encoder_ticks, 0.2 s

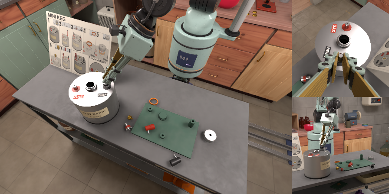R joints 10 25 136 -107 25 -33, 647 -250 226, 34 -47 -82, -82 -58 0, 13. Torso joints 153. Camera 960 50 671, -53 -22 -82, -40 92 1
2164,2331,3594,835,2331,1673,13,153

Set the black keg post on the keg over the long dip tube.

2164,2331,3592,843,2331,1667,7,153
